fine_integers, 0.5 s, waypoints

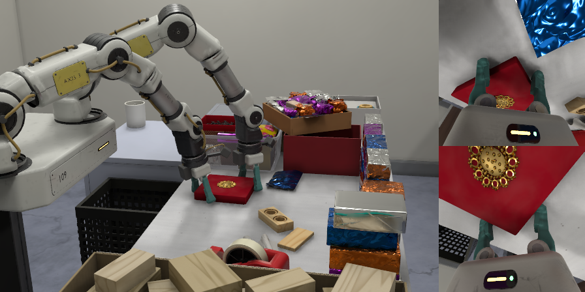R 344 275 16, 15 13 -98, 67 -74 0, 72. L 454 370 16, 1 0 -100, 66 -75 0, 72. Camera 710 -1063 605, -22 92 -31, 97 22 -2
34387,27459,1563,-28522,-10935,-2852,7200,45396,36976,1615,29375,11113,95,7200

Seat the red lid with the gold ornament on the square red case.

36173,23856,1713,-28218,-11717,-2929,7200,46329,33734,1657,29006,11950,-14,7200
